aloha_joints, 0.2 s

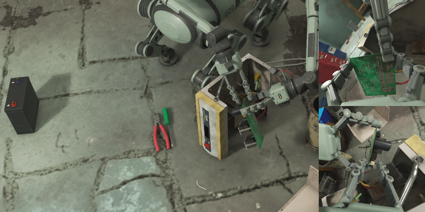R joints 39 -22 -92 58 -149 45 56, 364 408 273, 17 57 -80, 58 -71 -39, 32. L joints -23 36 21 71 117 -70 -142, 400 435 275, 64 -66 -40, -75 -41 -52, 110. Torso joints 24. Camera 1375 1085 1668, -44 -49 -76, -65 75 -11
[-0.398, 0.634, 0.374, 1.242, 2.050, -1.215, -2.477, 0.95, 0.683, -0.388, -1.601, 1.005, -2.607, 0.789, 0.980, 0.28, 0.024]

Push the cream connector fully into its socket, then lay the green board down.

[-0.403, 0.635, 0.377, 1.249, 2.050, -1.212, -2.475, 0.87, 0.683, -0.389, -1.601, 1.005, -2.610, 0.789, 0.980, 0.28, 0.024]
